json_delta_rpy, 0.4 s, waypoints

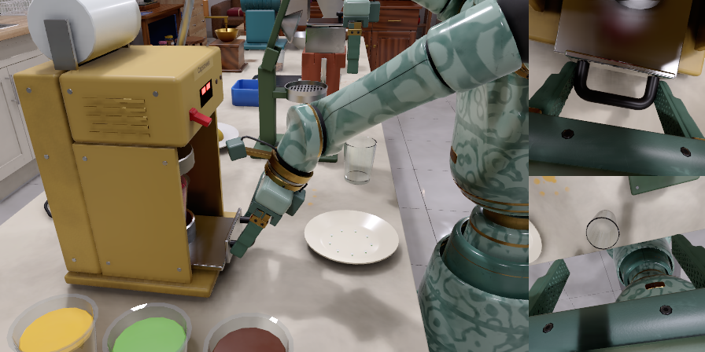R 408 64 255, 0 0 -100, 0 -100 0, 110. L 568 421 55, 51 -1 -86, 0 -100 1, 81. Camera 432 1000 455, 15 -88 -45, -99 -16 -2

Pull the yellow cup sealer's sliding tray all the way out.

{"right": {"position": {"x": -0.7, "y": 0.5, "z": 0.3}, "rotation": {"roll": 0.0, "pitch": -0.1, "yaw": 0.0}}, "left": {"position": {"x": -94.8, "y": 0.9, "z": 1.6}, "rotation": {"roll": -0.1, "pitch": 0.0, "yaw": -0.4}, "grip": 0.62}}
